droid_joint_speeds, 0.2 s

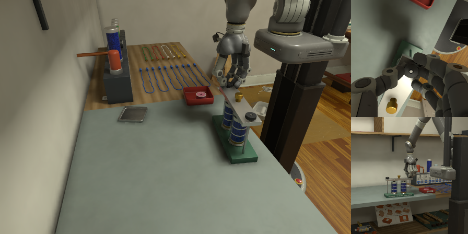R joints -71 21 -45 128 12 46 161, 415 209 190, 0 1 -100, -96 -26 -1, 25, tips 0 -22 175, 30 15 176, 0 26 179, -30 15 176. Torso joints 870. Base. Camera 781 907 548, -19 -81 -56, -97 23 -1

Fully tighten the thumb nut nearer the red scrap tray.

[0.00, 0.00, 0.00, 0.00, 0.00, 0.01, 0.03, 0.93, 0.000, 0.000, 0.000, 0.000, 0.000, 0.000, 0.000, -0.005, -0.001, 0.000, 0.000, 0.000, 0.000, 0.000, 0.000, 0.00]
